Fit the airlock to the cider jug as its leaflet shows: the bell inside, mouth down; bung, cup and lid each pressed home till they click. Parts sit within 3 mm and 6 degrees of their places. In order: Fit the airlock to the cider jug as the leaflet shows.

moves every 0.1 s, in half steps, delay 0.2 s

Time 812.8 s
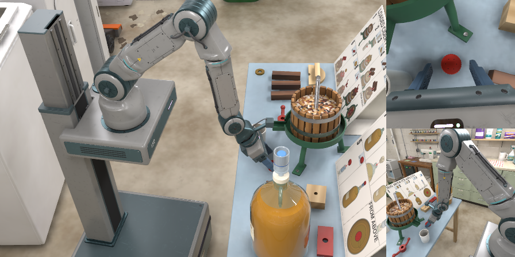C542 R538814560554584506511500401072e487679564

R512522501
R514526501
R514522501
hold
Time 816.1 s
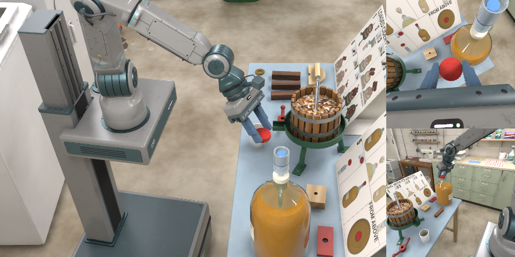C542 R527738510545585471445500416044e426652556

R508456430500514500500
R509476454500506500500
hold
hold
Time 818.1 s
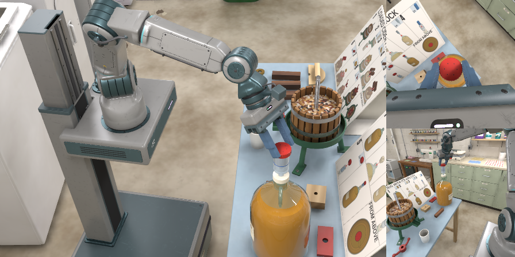C542 R536725481539584463432499427044e434661539

R500520500
R501526498503500502500
R501526498
hold
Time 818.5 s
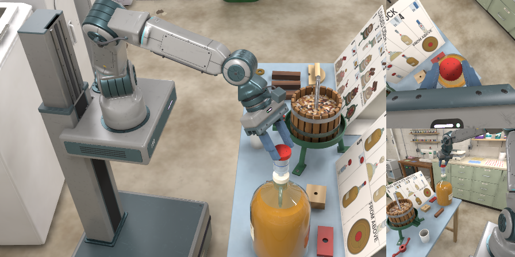C542 R536727481539584462432499427044e435662539

R501518498
R501512498
hold
hold
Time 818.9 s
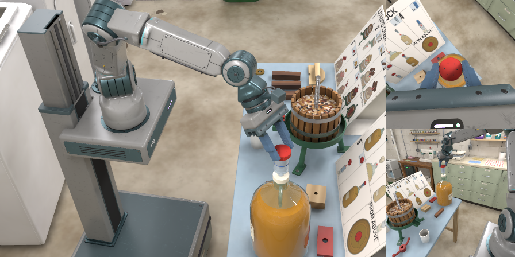C542 R536727481540584462432499427044e435662539

R501512498502502501531
hold
R501506498502500501500
R499498502
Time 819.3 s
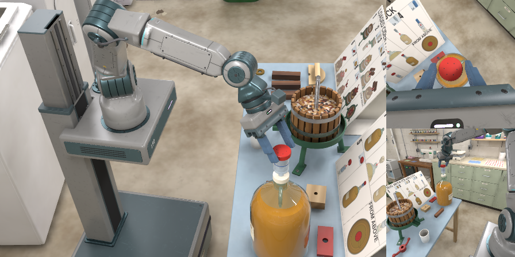C542 R536728481539584463431500427070e435662539

R498496503
R490486510
R477470520
R463452532
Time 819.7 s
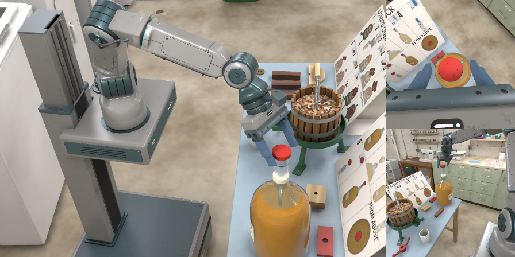C542 R536728481539585464432500427075e435662538

R457442540
R455438543
R456440542e460470555
R465454533e465482536
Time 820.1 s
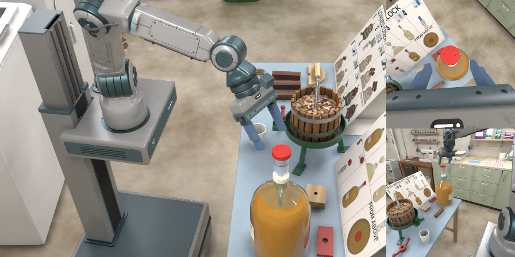C542 R529719488539584463432500427075e429657546

R475468523e470492517
R488484513e484498505
hold
hold
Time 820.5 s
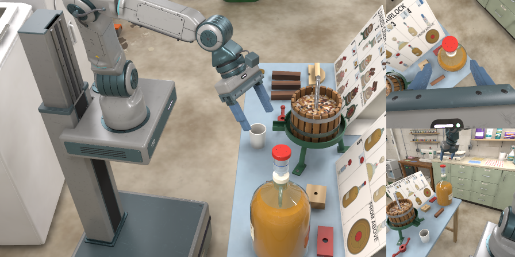C542 R523710494539585463432500427075e422652555

hold
R498500499
hold
hold
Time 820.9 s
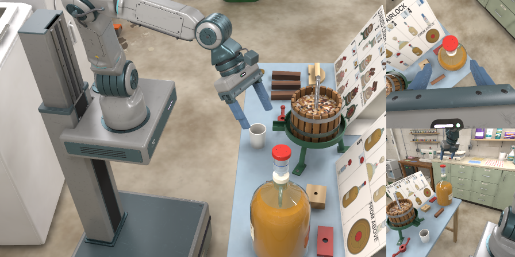C542 R523710495539585463432500427075e421652555

hold
hold
hold
hold
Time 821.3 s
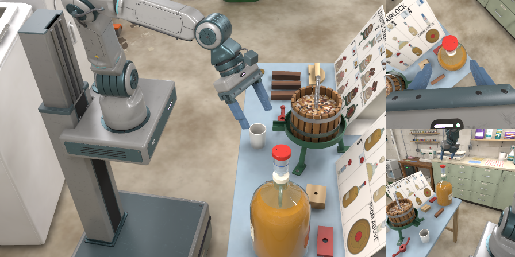C542 R522710494539585463432500427075e421652555

hold
hold
hold
hold
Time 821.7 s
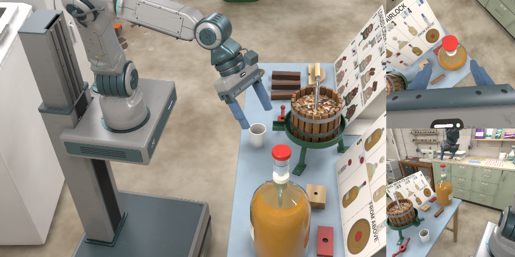C542 R522710495539585463432500427075e421652555

done
